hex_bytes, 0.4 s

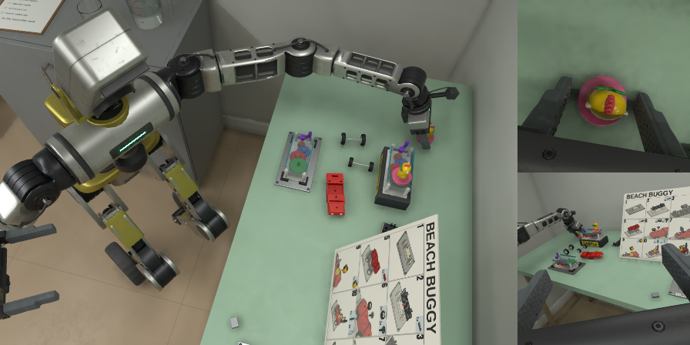R -351 650 226, 95 7 29, 30 -4 -95, 110. L 462 946 695, 45 88 -12, -26 0 -97, 63. Base. Camera 961, -1 85 52, 100 1 0

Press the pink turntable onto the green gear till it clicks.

8008008008008008000008068017F48018047F7A95800800800
